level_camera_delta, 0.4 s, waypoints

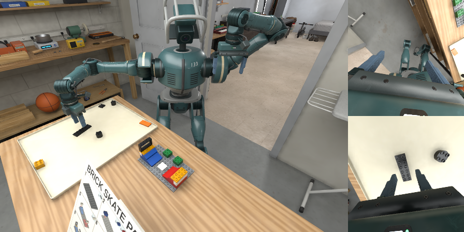R -491 562 694, 0 100 1, 86 0 -50, 50. L 240 305 742, 0 100 0, -100 0 0, 110. Base. Camera 626, 0 60 80, 100 0 0

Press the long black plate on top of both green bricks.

R496518501500496500500 L500500500 B500500500
